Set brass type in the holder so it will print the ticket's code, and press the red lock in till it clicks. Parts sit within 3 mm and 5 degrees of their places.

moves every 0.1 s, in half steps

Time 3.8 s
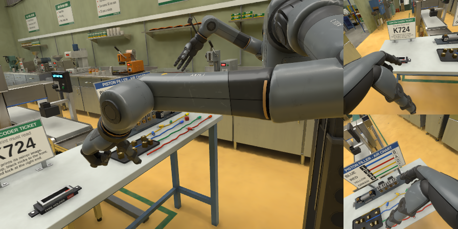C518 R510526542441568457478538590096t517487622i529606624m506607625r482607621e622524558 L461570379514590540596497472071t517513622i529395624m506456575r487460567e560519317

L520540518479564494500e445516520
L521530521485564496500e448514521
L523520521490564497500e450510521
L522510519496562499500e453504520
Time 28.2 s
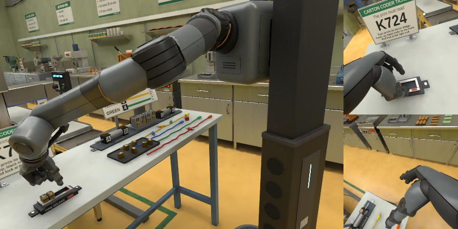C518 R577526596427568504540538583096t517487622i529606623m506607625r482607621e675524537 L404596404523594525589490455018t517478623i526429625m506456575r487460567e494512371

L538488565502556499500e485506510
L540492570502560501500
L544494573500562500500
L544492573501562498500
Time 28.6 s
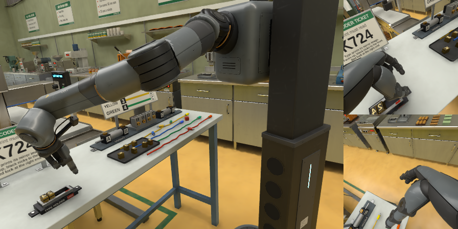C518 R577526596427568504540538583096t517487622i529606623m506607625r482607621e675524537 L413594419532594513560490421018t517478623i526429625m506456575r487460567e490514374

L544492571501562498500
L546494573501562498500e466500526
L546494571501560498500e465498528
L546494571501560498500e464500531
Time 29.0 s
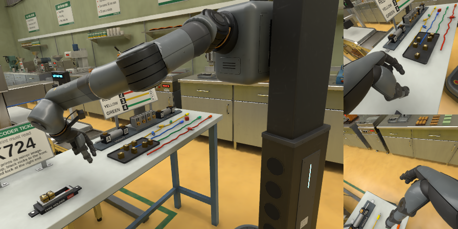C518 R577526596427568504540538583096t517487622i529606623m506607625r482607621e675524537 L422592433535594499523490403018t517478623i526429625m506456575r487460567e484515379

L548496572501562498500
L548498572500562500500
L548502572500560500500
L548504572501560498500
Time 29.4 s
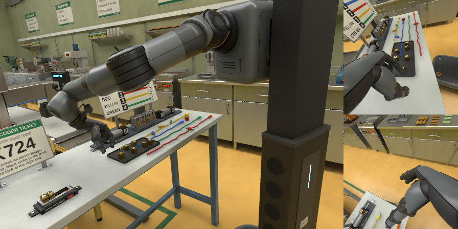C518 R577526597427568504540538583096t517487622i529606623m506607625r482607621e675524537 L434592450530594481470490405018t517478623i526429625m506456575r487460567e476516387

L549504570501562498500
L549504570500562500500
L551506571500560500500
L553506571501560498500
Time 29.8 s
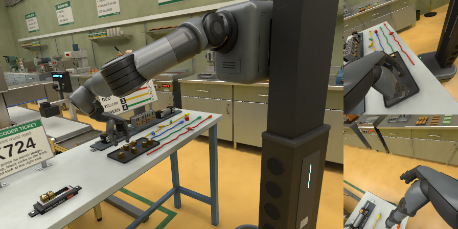C518 R577526597427568504540538583096t517487622i529606623m506607625r482607621e675523537 L444593465518593469430490429018t517478623i526429625m506456575r487460567e468522399

L553506569501560498500
L551506569502560501500
L547508563500556500500
L544512556500552500500
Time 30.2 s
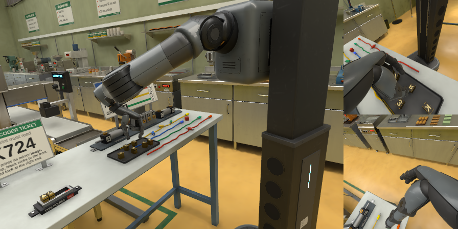C518 R577526597427568504540538583096t517487622i529606623m506607625r482607621e675523537 L455595480502593464406490468018t517478623i526429625m506456575r487460567e464529415

L537514546500542500500
L526514532501530498500
L515514519501518498500
L508512509500508500500
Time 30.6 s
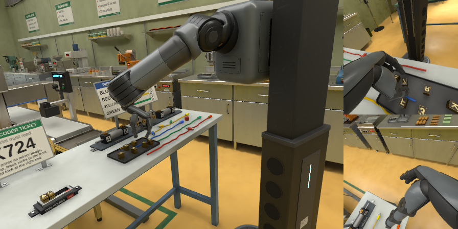C518 R577526597427568504540538583096t517487622i529606623m506607625r482607621e675523537 L460598488494593464401491492018t517478623i526429625m506456575r487460567e464534425

L502508501
hold
hold
L500500500
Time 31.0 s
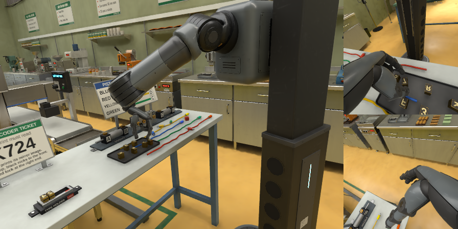C518 R577526597427568504540538583096t517487622i529606623m506607625r482607621e675524537 L461599488494593464401490493018t517478623i526429625m506456575r487460567e464534425

L502504499
L506508500
L509516498
L511522499
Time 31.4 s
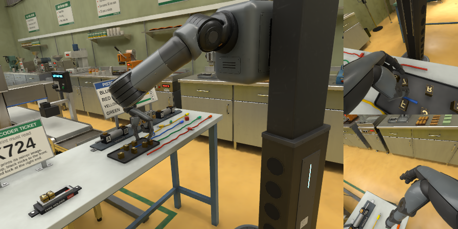C518 R577526597427568504540538583096t517487622i529606623m506607625r482607621e675524537 L462602488494593464401491493018t517478623i526429625m506456575r487460567e465535425

L509524498
L504524499t500498500i500502500
L501518498t500492500i499507500
L500510500t500499500i500501500
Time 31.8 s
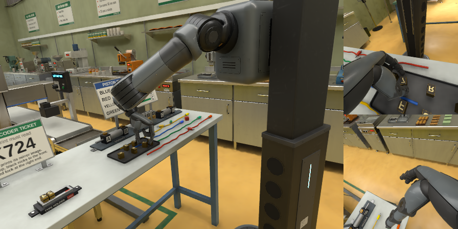C518 R577526597427568504540538583096t517487622i529606623m506607625r482607621e675524537 L463606488494593464401491493013t517474623i525433625m506456575r487460567e466537426

Lt500494499i499505499m500500499r500500499
Lt500498500i500503500m500500501r500499500
Lt500497500m500500501r500499500
L500500500t500498501i500503501m500500501r500500501
Lt500499500i500502500
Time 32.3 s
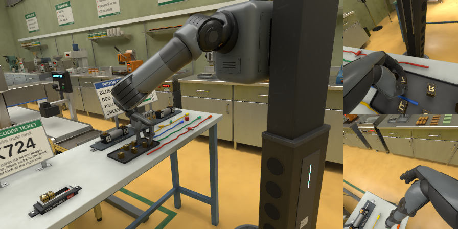C518 R577526597427568504540538583096t517487622i529606623m506607625r482607621e675524537 L463606488494593464401490493009t517471623i525436625m506456575r487459567e466537426

Lt500495499i499505498m500500498r500501499
Lt501490497i499510496m500500497r500500497
L500496500t501486496i499514495
L500488500i499512496m500500497r500500497
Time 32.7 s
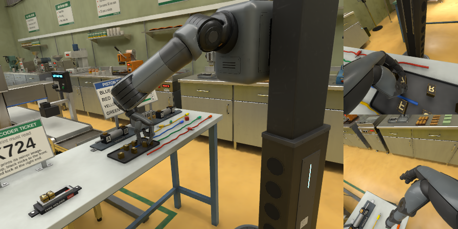C518 R577526597427568504540538583096t517487622i529606623m506607625r482607621e675524537 L463606488494593464401491493006t516470623i525438624m506456573r487460564e466537426

L500476500t502486496i499513496m500500497r500500497
L499466498t503486496i499513496m500500497r500500497
L494458492500502500500m500500497r500500497e481466486
L487456482500504500500i499514495m500500497r500500497e476452483
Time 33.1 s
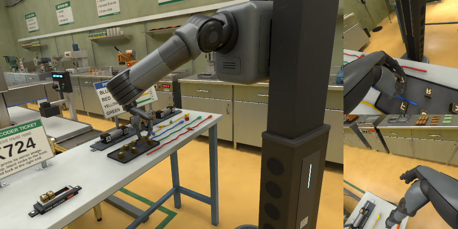C518 R577527597427568504540538583096t517487622i529606623m506607625r482607621e675524537 L462598486493593465401490494006t515469623i525438624m506456569r487460561e464533424

L473460463498504501500e482454474
L461468445496506501500t504486496m500500497r500499497e491460466
L449478425496510501500e495460459
L438484412496512501500e496454457
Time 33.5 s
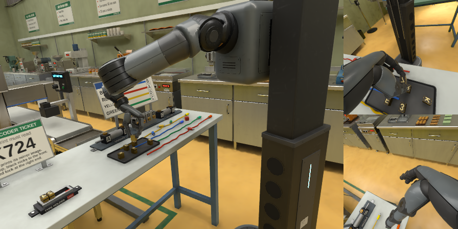C518 R577526597427568504540538583096t517487622i529606623m506607625r482607621e675524537 L452592473490592463401489500006t516469623i525438624m506456566r487459558e461523416

L432488404494512500500m500499498r500499499
L430488403493512502500
L432492404495512503500
L432494402498512501500
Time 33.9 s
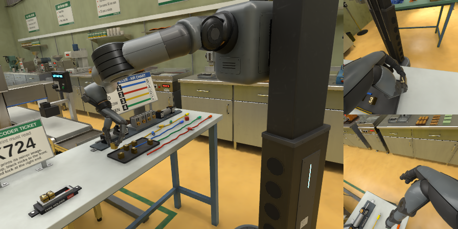C518 R577526597427568504540538583096t517487622i529606623m506607625r482607621e675524537 L439590454486591461401488509006t516470623i525438624m506455564r487458557e461513407

L432498402498512499500
L430500401500514500500
L428504401502514499500
L430506401505512497500
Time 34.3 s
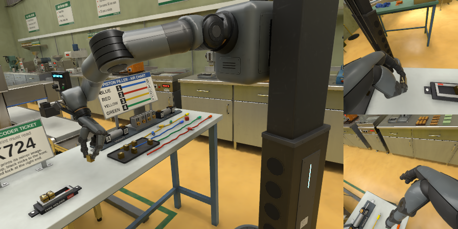C518 R577526597427568504540538583096t517487622i529606623m506607625r482607621e675524537 L421591429483592464402489519006t516470623i525438624m506455564r487458557e463506402

L432510402505512497500
L435510407502512499500
L444516420502512499500
L454522435502510499500
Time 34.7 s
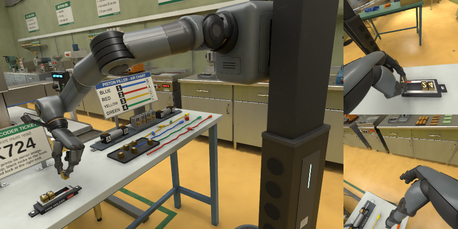C518 R577526596427568504540538583096t517487622i529606623m506607625r482607621e675524537 L409593411482593468404490526006t516470623i525438624m506455564r487458557e463507401

L470526458
L482524476500504500500
L492520491
L499514498
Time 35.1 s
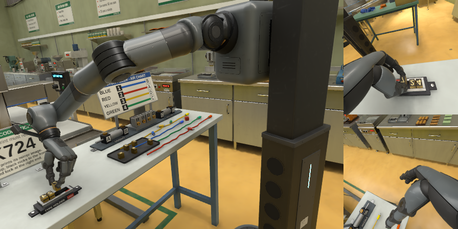C518 R577526597427568504540538583096t517487622i529606623m506607625r482607621e675524537 L404598404482593469405491529006t516470623i525438624m506455564r487458557e463512403

hold
L502502501
hold
hold
hold
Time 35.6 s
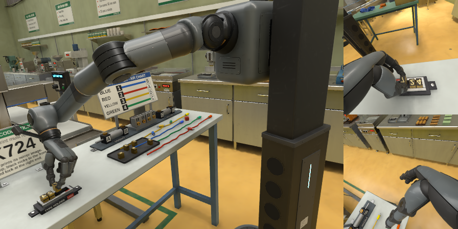C518 R577526597427568504540538583096t517487622i529606623m506607625r482607621e675524537 L404599404481593469405491530006t516470623i525438624m506455564r487458557e463513403

L498502499501498502500
L497506497
L497508497499498502500
L499510498499498502500
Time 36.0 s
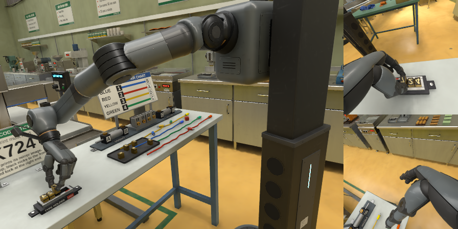C518 R577526596427568504540538583096t517487622i529606623m506607625r482607621e675524537 L404600404480593469405489528006t516470623i525438624m506455564r487458557e463514404

L499510498500498500500t505486496r500499500
L501510498
L500510500
L500508500
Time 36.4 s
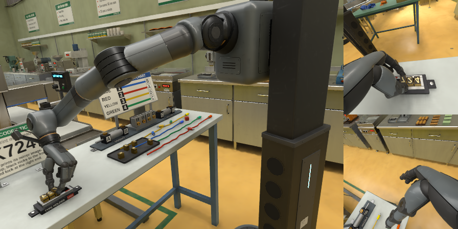C518 R577526597427568504540538583096t517487622i529606623m506607625r482607621e675524537 L404603403481593469404490527007t518470623i525438624m506455564r486457557e463516405

L498506499
L499504498500502500500
L499502498
L499500498
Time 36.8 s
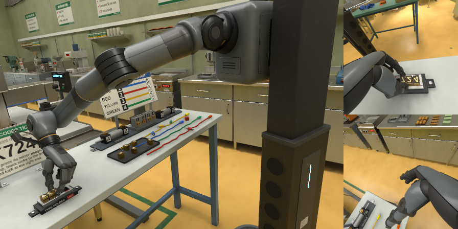C518 R577526597427568504540538583096t517487622i529606623m506607625r482607621e675524537 L403604403481593469405490528007t518470623i525438624m506455564r486457557e463517405

L499500498
L499502498500502500500
Lt502485495
L500504500t501489497i499510497
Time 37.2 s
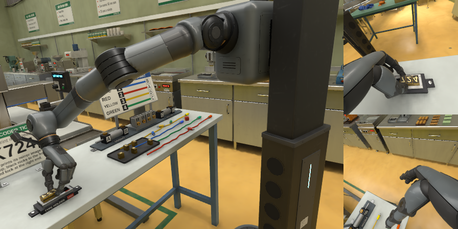C518 R578526597427568504540538583096t517487622i529606623m506607625r482607621e675524537 L403604403480593469405490529007t518470623i525438624m506455564r486457557e463517405

Lt501496499i500503499
Lt501501500i500499500
Lt501501500
Lt501502500i500498500
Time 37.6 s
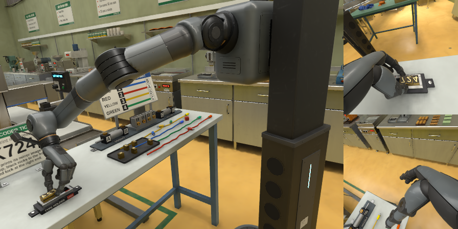C518 R578526597427568504540538583096t517487622i529606623m506607625r482607621e675524537 L403604403480593469405490529009t517472623i525437624m506455564r486457557e463517405

Lt501502500i501497500
Lt501505500i501493501m500500502r500501501
Lt500506500i501491501m500501505r500501505
Lt499504500i501490501m500502507r500503507
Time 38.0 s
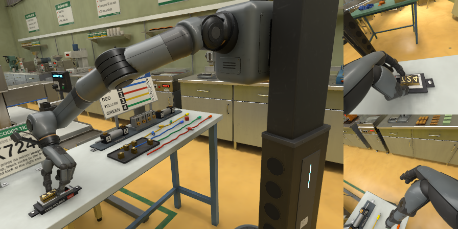C518 R577526597427568504540538583096t517487622i529606623m506607625r482607621e675524537 L403604403480593469405490529017t518477623i525432624m506456567r487458560e463517405

L500500500i501490501m500501507r500502507
Li500499500m500500506r500501505
Li500502500
hold
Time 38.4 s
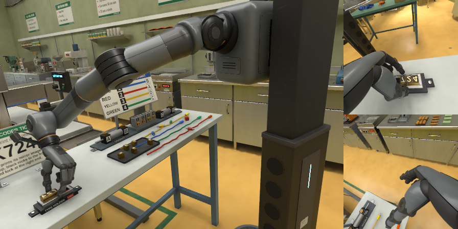C518 R577526597427568504540538583096t517487622i529606623m506607625r482607621e675524537 L403604403480593469405490529019t517478623i526429625m506456574r487460566e463517405

Lm500500501r500500501
hold
L500498500
L500492500
L501482502
L505472505500496500500
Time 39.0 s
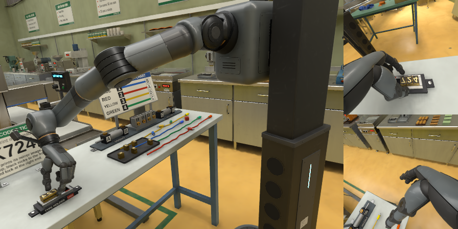C518 R577526597427568504540538583096t517487622i529606623m506607625r482607621e675524537 L403602403480593469405490529019t517478623i526429625m506456575r487460567e463515404

L510468517498488499500
L521468537498476501500
L530472556498464501500
L541482574496452501500
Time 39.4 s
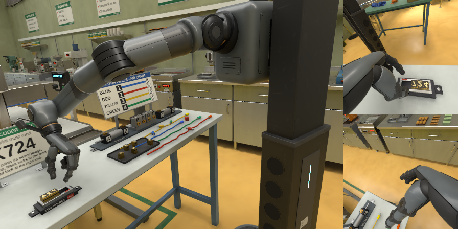C518 R577526596427568504540538583096t517487622i529606623m506607625r482607621e675524537 L407595410485593465401489512019t517478623i526429625m506456575r487460567e463512404

L548490588496442501500
L550494593496440501500
L550496593498438499500
L551498591501438498500
